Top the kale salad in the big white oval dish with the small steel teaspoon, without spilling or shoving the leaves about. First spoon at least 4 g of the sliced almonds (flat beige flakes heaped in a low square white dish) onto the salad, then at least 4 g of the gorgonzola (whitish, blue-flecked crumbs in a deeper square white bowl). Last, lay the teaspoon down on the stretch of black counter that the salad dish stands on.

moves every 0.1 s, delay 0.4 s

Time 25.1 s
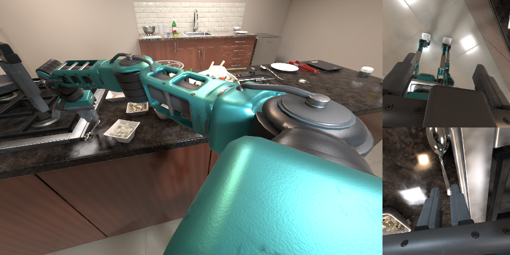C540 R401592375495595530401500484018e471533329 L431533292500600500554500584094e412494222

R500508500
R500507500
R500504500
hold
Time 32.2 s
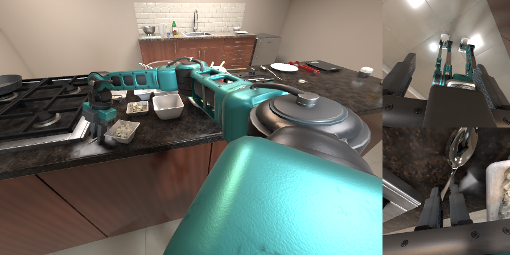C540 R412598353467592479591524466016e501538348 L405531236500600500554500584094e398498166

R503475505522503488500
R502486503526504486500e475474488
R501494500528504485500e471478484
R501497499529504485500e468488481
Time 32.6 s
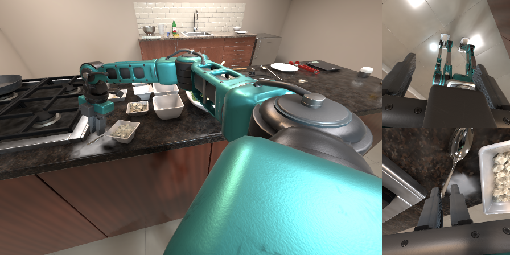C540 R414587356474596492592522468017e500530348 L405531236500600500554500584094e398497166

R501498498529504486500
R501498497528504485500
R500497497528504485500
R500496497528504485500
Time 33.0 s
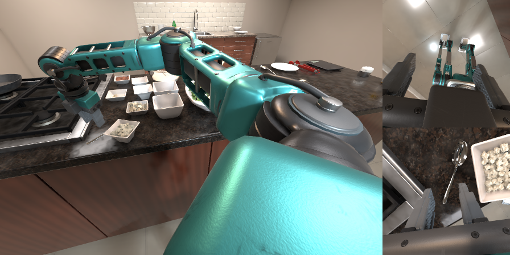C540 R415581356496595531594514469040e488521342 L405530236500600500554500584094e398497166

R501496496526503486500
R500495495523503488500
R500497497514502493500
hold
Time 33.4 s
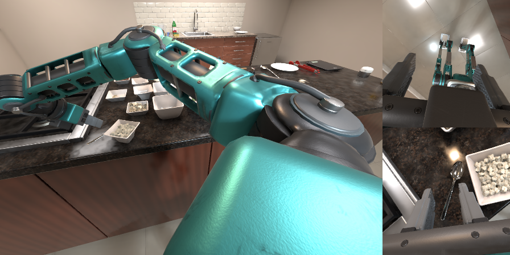C540 R415580355519571567595505468040e472521330 L405530236500600500554500584094e398497166

hold
R500500500500500500500
hold
R500501500499501501482
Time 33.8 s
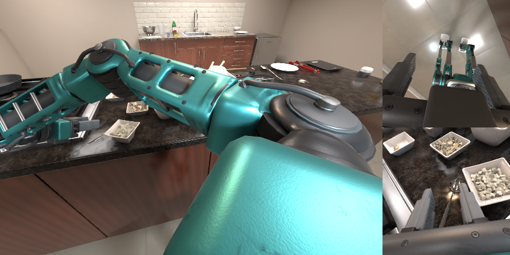C540 R415578354531547583594500465040e465524322 L405530236500600500554500584094e398497166

R501506503493506504500 L500500500
R501511505486512508500
R501513506482516511500
R501513507481517512500
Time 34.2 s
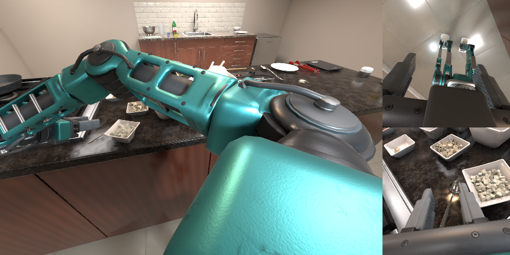C540 R415578354531547583594500465040e465524322 L405530236500600500554500584094e398497166

R501513506480517512500
R500514505481517512500
R500518505486513509500
R500522503492508505500
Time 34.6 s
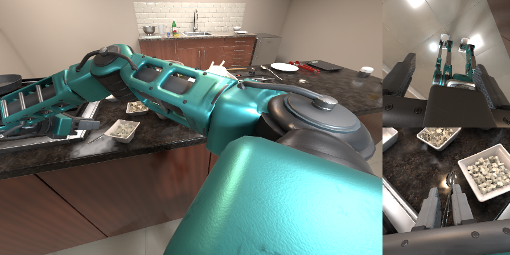C540 R416583356537567564585503447022e466527324 L405530236500600500554500584094e398497166

R500521501496503503500
R500518500
R500513501500500500500
R500509501
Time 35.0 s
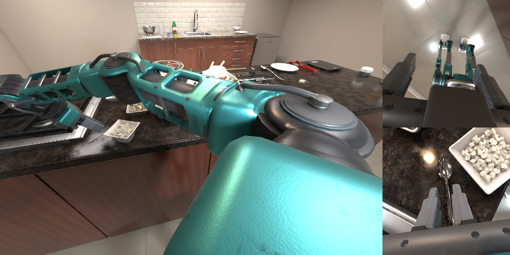C540 R416590358537585537571500429022e467532325 L405530236500600500554500584094e398497166

R500505500
hold
hold
hold
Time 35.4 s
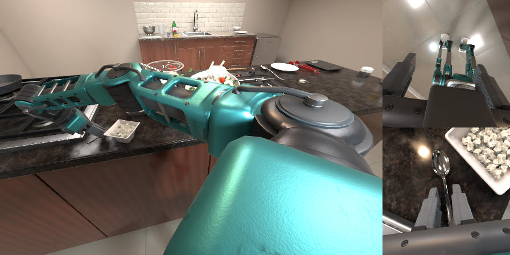C540 R416597359536587535570500428022e467535324 L405530236500600500554500584094e398497166

R500501501500498500500
R499500502500496500478
hold
hold
hold
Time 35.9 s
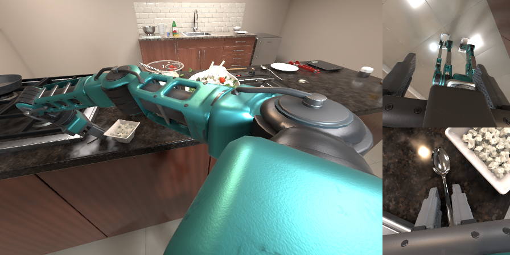C540 R416598359535587535570500429022e467535325 L405530236500600500554500584094e398497166

hold
hold
R500500500500499500500
R500496499500495500500
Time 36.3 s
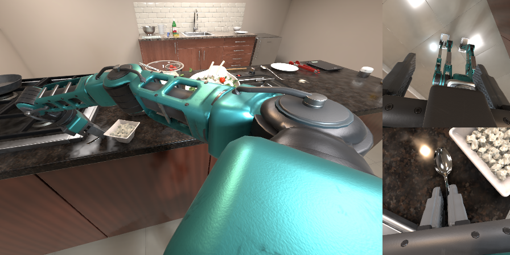C540 R416597359535587536572500431007e467535325 L405530236500600500554500584094e398497166

R501493499500490500500
R502494500500484500500
R503498499500479500500
R503501500500479500500
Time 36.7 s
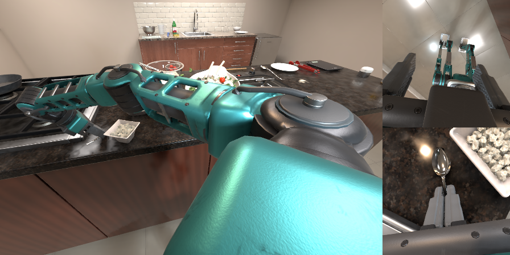C540 R416597359533587537574500433006e468534326 L405530236500600500554500584094e398497166

R503502500500483500500
R502504500500488500500e510495507
R501505501499493500500
R500504501499497500500
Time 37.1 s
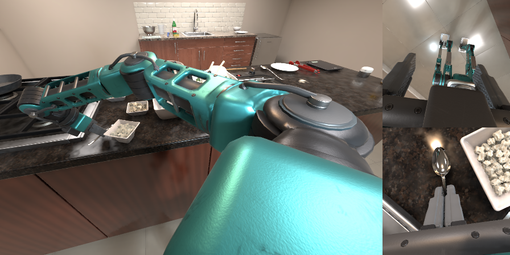C540 R417596359521587545590500457006e476530334 L405530236500600500554500584094e398497166

R500502500
hold
hold
R500500500501500500516
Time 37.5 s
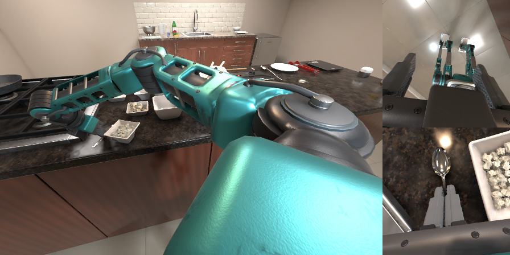C540 R417598359516587547595500468006e479529337 L405530236500600500554500584094e398497166

hold
hold
hold
hold
hold
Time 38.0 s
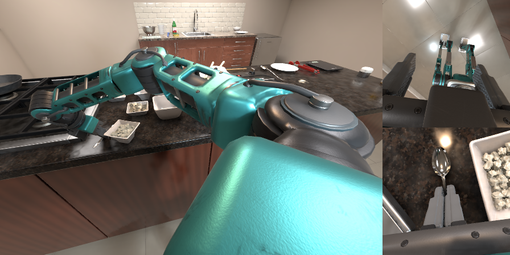C540 R417598359516587548595500468006e479529337 L405530236500600500554500584094e398497166

hold
R500498499503500499500
R500497499508500497500
R500496499513500496500
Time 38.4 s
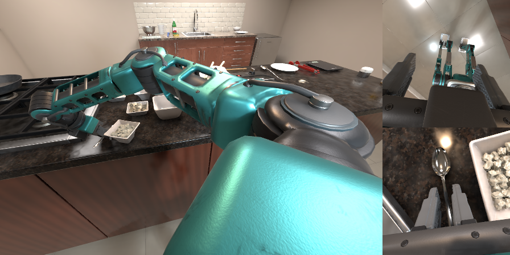C540 R417598359516587548595500468022e479529337 L405530236500600500554500584094e398497166

R499496499516500495500
R499497498517500495500
R500499498517500495500
R500499498516500495500
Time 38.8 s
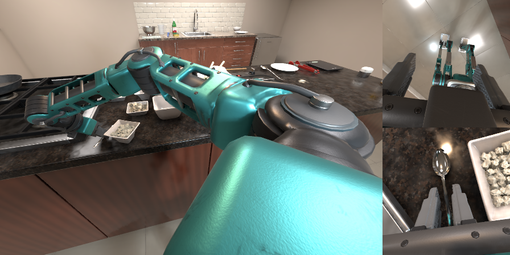C540 R417597359519580557595500468022e476529334 L405530236500600500554500584094e398497166

R499500498515500495500
R499501498514500496500
R500501498511500496500
R500502499506500498500
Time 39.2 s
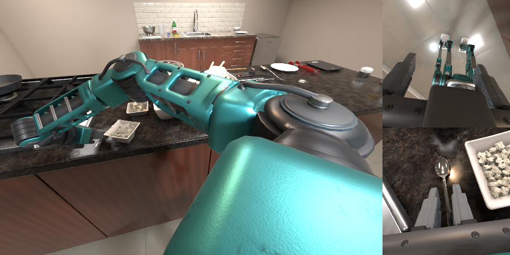C540 R417596358525561575595500469022e469531328 L405530236500600500554500584094e398497166

R500504500
hold
R500502500500500500500
hold
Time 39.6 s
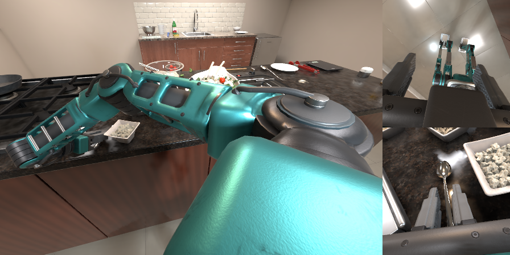C540 R417596357528547584595500469022e465535322 L405530236500600500554500584094e398497166

hold
R500501501
R500500502499500500478
hold
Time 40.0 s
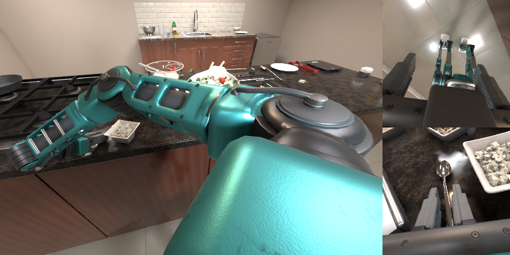C540 R416597357528546584595500468022e465536322 L405530236500600500554500584094e398497166

hold
hold
hold
hold
R500499500
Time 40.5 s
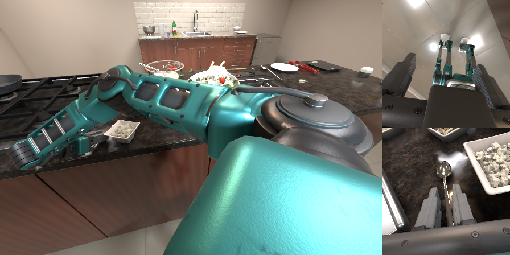C540 R417596358528547584595500468013e465535322 L405530236500600500554500584094e398497166

R500493500
R500486500
R501479502500499502500
R503475504499498506500
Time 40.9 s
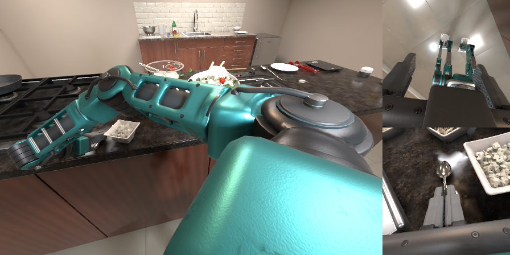C540 R417596358528547584595500468006e465535322 L405530236500600500554500584094e398497166

R506479510496495515500
R509485515494493522500
R511487518492494526500
R511488518491495526500
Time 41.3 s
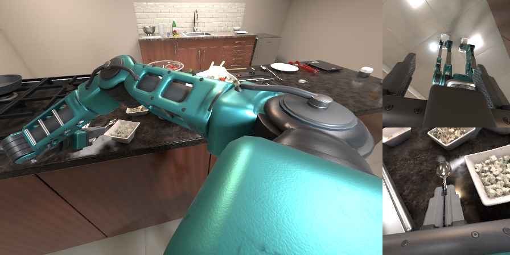C540 R417588358524549584595504470006e468529326 L405531236500600500554500584094e398497166

R511488519489495526500e555490530
R511487520488496526500e557494525
R511487522487498525500e557500520
R511488523486499524500e556505515
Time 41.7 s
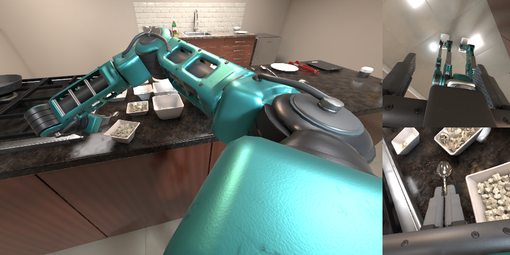C540 R422582365496561579590536477006e489520342 L405530236500600500554500584094e398497166

R511488525485501524500e553507510
R511489525484502523500
R510494526483503521500
R509498525483504519500
